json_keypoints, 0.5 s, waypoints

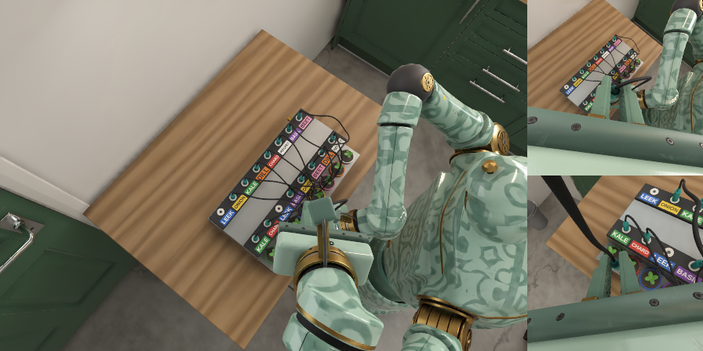R 440 151 192, 64 37 -68, 50 -86 0, 12. L 472 180 542, 18 -69 -70, -97 -26 0, 12. Base. Camera 522 321 1030, 8 -32 -95, -92 -38 5
{"right": {"points": [363.4, 106.8, 273.6, 431.6, 164.9, 192.2, 447.9, 136.9, 192.3]}, "left": {"points": [450.3, 262.0, 626.4, 456.4, 175.5, 541.9, 487.8, 183.8, 541.9]}, "base": [0.0, 0.0, 0.000]}

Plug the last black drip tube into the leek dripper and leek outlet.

{"right": {"points": [363.8, 90.2, 307.3, 435.7, 142.1, 225.9, 445.6, 124.7, 226.0]}, "left": {"points": [518.9, 294.3, 599.8, 531.0, 209.3, 515.3, 550.3, 214.5, 515.3]}, "base": [0.0, -0.1, 0.000]}
